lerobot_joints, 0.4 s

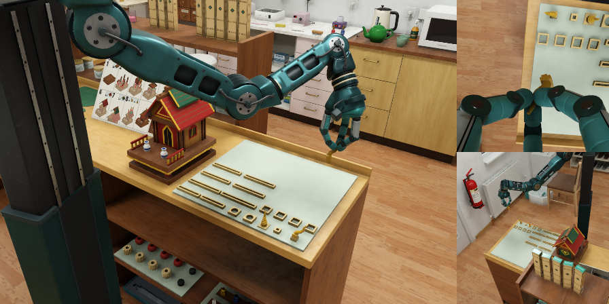R joints -42 52 65 -41 -106 -114, 536 312 1141, -1 0 -100, -77 64 0, 2, tips 0 -9 151, 9 5 152, -7 4 152. Torso joints 833. Base. Camera 541 -630 1627, -27 83 -50, 95 32 2
{"j1.pos": -41.6, "j2.pos": 51.9, "j3.pos": 65.1, "j4.pos": -41.1, "j5.pos": -105.6, "j6.pos": -114.3, "grip.pos": 1, "thumb_x.pos": 0.0, "thumb_y.pos": -8.9, "thumb_z.pos": 151.3, "index_x.pos": 8.6, "index_y.pos": 5.0, "index_z.pos": 151.6, "middle_x.pos": -7.5, "middle_y.pos": 4.3, "middle_z.pos": 151.9, "t1.pos": 833.4, "forward.pos": 0.0, "left.pos": 0.0, "turn_left.pos": 0.0}

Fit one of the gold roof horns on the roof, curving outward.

{"j1.pos": -41.2, "j2.pos": 63.5, "j3.pos": 54.6, "j4.pos": -39.5, "j5.pos": -101.4, "j6.pos": -120.2, "grip.pos": 0, "thumb_x.pos": 0.0, "thumb_y.pos": -1.9, "thumb_z.pos": 147.7, "index_x.pos": 0.5, "index_y.pos": -0.3, "index_z.pos": 146.5, "middle_x.pos": 2.5, "middle_y.pos": -2.7, "middle_z.pos": 145.8, "t1.pos": 833.4, "forward.pos": -0.1, "left.pos": 0.0, "turn_left.pos": 0.0}
